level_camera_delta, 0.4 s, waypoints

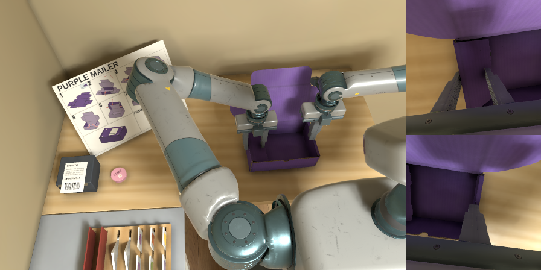R 355 993 659, 1 100 1, 100 -1 8, 0. L 152 1024 644, 5 100 1, 100 -5 8, 50. Base. Camera 1081, -3 83 56, 100 3 0

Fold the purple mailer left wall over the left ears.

R501512499500500500501 L487526499500500506484 B500500500
